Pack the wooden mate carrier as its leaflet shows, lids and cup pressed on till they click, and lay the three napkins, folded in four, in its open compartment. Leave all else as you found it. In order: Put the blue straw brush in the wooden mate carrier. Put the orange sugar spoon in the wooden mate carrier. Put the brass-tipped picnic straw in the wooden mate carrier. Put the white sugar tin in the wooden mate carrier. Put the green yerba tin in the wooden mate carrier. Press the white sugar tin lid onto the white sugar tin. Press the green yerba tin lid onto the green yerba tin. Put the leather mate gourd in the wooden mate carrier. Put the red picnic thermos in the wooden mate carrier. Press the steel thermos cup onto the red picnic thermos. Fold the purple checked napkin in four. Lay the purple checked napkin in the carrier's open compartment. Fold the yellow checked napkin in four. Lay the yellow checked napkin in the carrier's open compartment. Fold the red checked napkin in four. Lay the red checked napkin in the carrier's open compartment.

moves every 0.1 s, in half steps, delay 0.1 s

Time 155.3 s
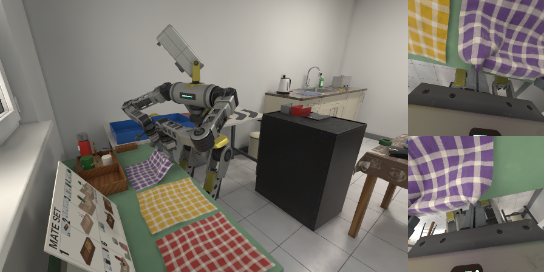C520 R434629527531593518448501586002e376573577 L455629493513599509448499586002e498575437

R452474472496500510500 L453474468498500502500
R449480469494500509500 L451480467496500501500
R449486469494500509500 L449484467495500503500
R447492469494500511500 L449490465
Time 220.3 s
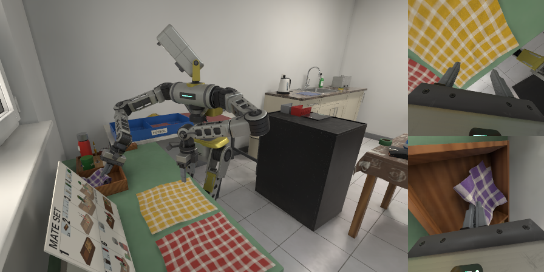C520 R372637467451582470430443457002e377569548 L482625445500600500543500590070e549555425

R518518513506500491500
R516518511506500491500
R514518511506500491500
R513514508505500493500
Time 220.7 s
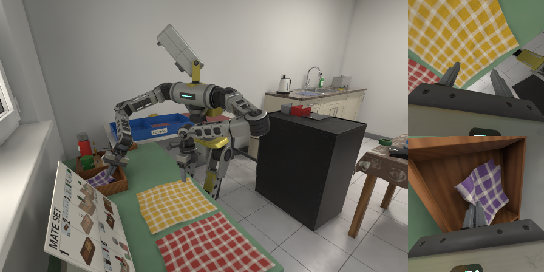C520 R377642470457587474426450455002e377571548 L482625445500600500543500590070e549555425

R511512506503500494500
R508508503503500496500
hold
hold
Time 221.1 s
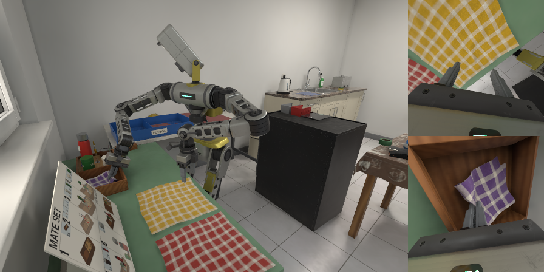C520 R378643471460588476425453454002e377571548 L482625445500600500543500590070e549555425

hold
R500500502500500500518
hold
hold
hold
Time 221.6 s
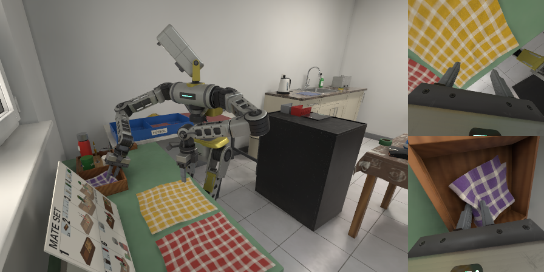C520 R378643471460588476425453454020e377571548 L482625445500600500543500590070e549555425

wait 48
R504492501
R508482503
R509472506
R511468508
